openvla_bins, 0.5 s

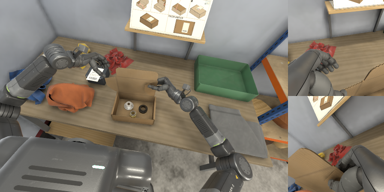R 35 -68 701, -98 -5 17, 14 -82 55, 4, tips 14 28 124, 20 46 124, 3 47 124, -13 49 121, -28 49 109. L -198 -132 670, 50 52 70, -9 83 -55, 52, tips 15 -13 125, 21 -80 125, 4 -80 125, -12 -81 122, -28 -83 109. Base. Camera 734, 6 -55 -83

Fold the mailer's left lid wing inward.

128 128 128 128 128 128 0 128 128 128 128 129 129 128 128 128 128 128 128 128 128 128 118 114 154 120 188 88 140 128 128 128 128 128 128 128 128 128 128 128 128 128 128 128 128 128 128
